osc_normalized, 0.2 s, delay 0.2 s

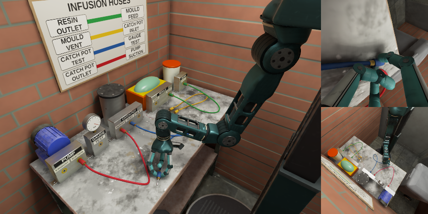R 308 269 9, -30 54 -79, -37 69 62, 25, tips 0 29 107, 14 8 150, -15 9 151. Base. Camera -16 649 705, 53 -63 -57, -77 -64 0

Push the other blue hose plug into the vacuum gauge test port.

[0.001, 0.002, 0.024, 0.029, -0.033, 0.000, 0.86, 0.000, 0.000, 0.000, 0.000, 0.000, 0.000, 0.000, 0.000, 0.000, 0.000, 0.000, 0.000]
